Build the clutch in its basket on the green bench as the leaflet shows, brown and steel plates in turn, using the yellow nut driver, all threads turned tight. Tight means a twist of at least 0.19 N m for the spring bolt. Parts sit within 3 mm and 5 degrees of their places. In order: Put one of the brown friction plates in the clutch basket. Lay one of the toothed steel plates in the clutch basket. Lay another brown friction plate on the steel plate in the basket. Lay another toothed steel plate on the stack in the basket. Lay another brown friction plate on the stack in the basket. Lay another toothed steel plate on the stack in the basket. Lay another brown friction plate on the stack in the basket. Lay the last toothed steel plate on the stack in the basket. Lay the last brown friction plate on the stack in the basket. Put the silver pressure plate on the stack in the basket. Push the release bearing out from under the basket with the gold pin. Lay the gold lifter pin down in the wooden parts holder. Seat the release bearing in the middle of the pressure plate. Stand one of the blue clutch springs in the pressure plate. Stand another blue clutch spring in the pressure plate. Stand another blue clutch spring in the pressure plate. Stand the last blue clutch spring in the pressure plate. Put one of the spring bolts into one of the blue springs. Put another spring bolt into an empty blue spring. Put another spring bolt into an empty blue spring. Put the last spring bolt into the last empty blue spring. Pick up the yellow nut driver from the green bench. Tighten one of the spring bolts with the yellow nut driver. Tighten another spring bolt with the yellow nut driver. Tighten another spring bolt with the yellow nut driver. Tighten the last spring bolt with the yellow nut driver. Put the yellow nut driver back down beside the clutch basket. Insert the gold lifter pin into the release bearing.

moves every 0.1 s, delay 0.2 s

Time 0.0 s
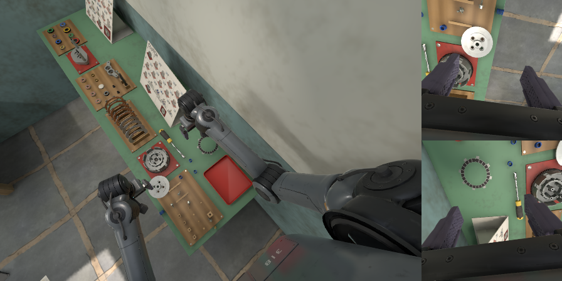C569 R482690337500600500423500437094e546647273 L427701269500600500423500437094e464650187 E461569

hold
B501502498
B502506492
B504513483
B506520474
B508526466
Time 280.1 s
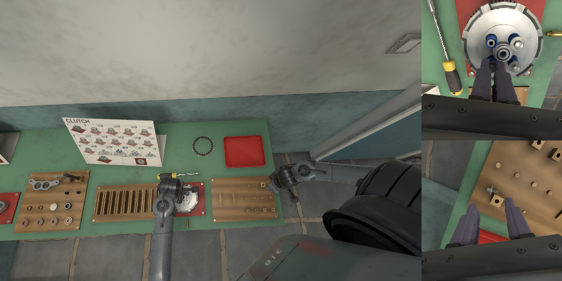C568 R572737286500600500423499436040e631616271 L461733275500600500468500405010e463649190 E461569

L500500501499547500500
L500500501500547500500e479494511
L500500501500547500500
L500501501500547500500
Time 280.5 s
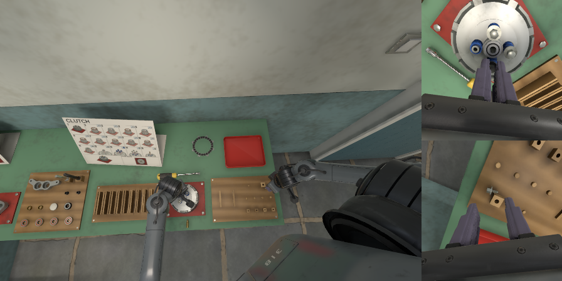C568 R572737286499600500423499436040e631616271 L461733275500600499414500449010e455647194 E461569

L500501501500546500500
L501501501500544500500
L501501501500534500500
L501501501500523500500
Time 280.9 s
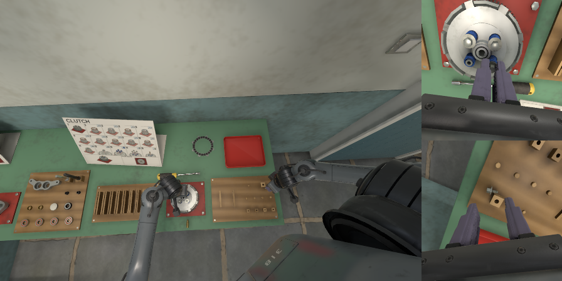C568 R572737286499600500423499436040e631616271 L461733275500600499401500517010e447643200 E461569

L501501501500512500500
hold
hold
L500500500500500500500
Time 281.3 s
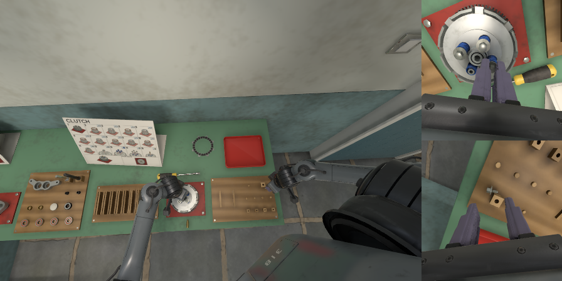C568 R572737286499600500423499436040e631616271 L461733275499600499411500546010e444642202 E461569

hold
hold
hold
L500500500500500500510
L500500500500500500505
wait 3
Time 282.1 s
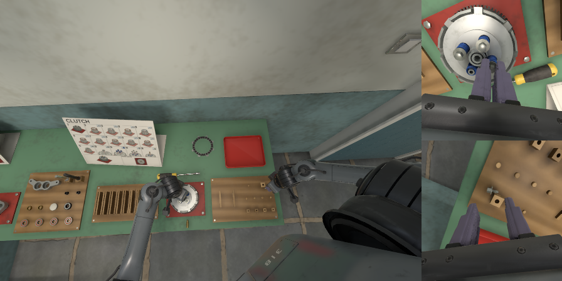C568 R572737286500600500423499436040e631616271 L461733275499600499411500546010e444642202 E461569

hold
R500501500500500500494
R500508499500503500500 L501493501501499500500
R500517497500508500500 L501484501
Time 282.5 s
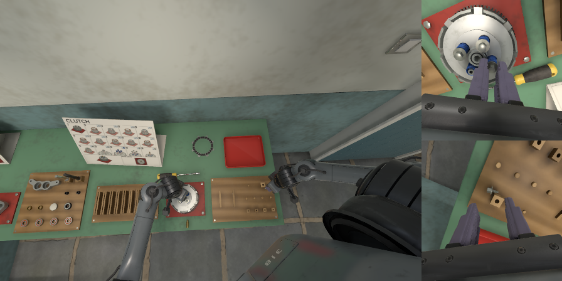C568 R572737286500600500423499436040e631616271 L460733275499600499411500546015e444642202 E461569

R499527495500512500500 L500474499
R499534495500514500500 L500465500
R499531497500510500500 L500468500
R500524498500505500500 L499477501
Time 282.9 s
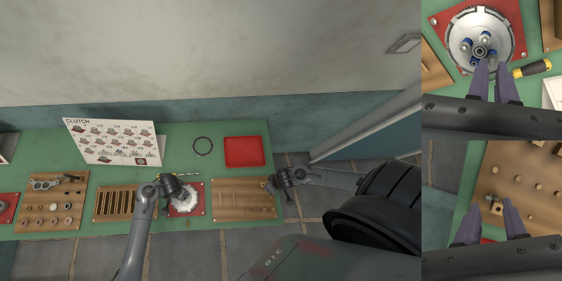C568 R572748284500600499414499450034e625624265 L461722275499600500411499545015e446643199 E461569

R500516500501502500500 L500488500e513503502
R501510500
R500505500
R500502500
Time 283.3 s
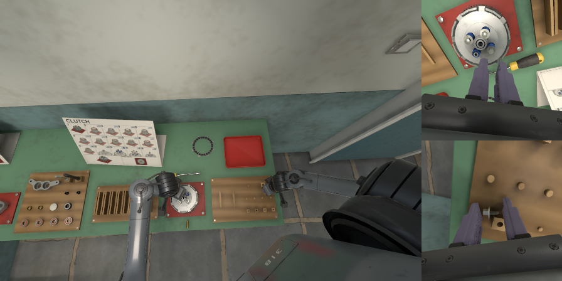C568 R572756284500600500411500454034e621628263 L461716275499600500411499545015e451645199 E461569

hold
R501500500500500500466
hold
hold
hold
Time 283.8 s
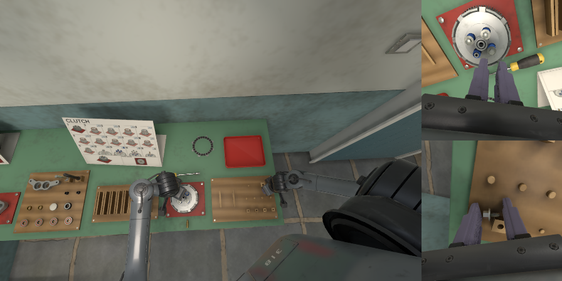C568 R572757284500600500411500454034e621628263 L461716275499600500411499545015e451645199 E461569

hold
hold
hold
hold
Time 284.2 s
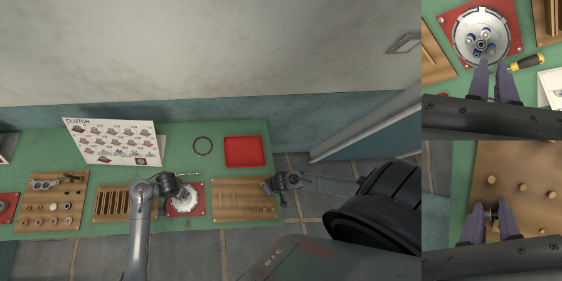C568 R572757284500600500411500454023e621628263 L461716275499600499411499545015e451645199 E461569

R500493500
R499486500
R498478501501499499500
R494472504503497498500
R484469508508492497500
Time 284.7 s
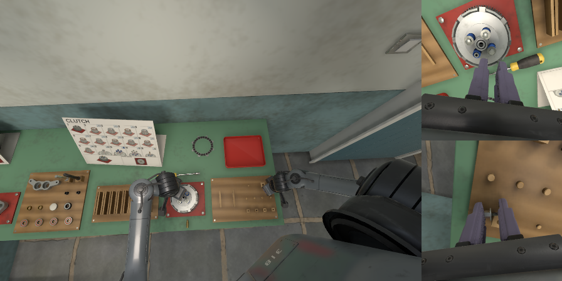C568 R572751284500600501412501453023e624625263 L461716275499600499411499545015e451645199 E461569

R473470513512487495500
R459476514513487494500
R450484513510490495500
R447499506501499499500
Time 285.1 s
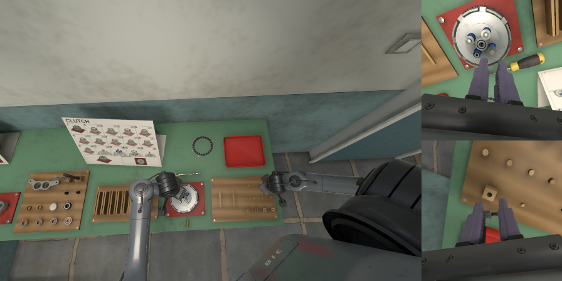C568 R561738289505599516421514441023e624624268 L461716275499600499411499545015e451645199 E461569

R451513500493508503500
R464522495489512505500
R476524494488512506500
R487523495491509505500
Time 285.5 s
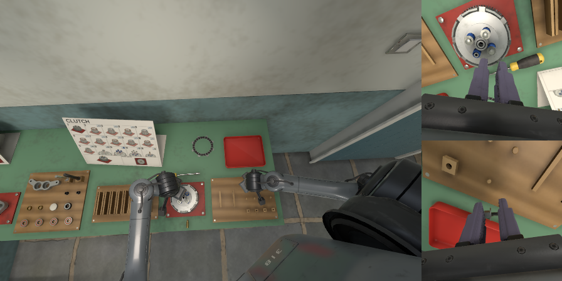C568 R540742289504599510416509446023e609637261 L460716275499600499411499545015e451645199 E461569

R492522496494506503500
R496520499
R499518500e491503507
R501513500
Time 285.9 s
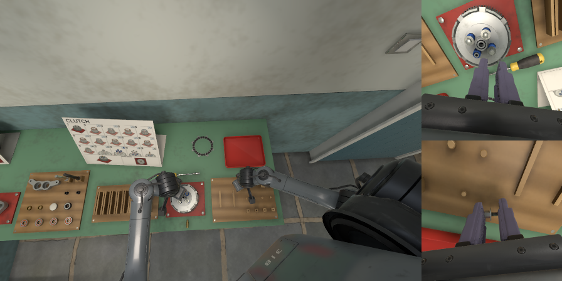C568 R536752288500600500411500454023e600642257 L461716275499600499411499545015e451645199 E461569

R501508500
R500504500
hold
R500500500
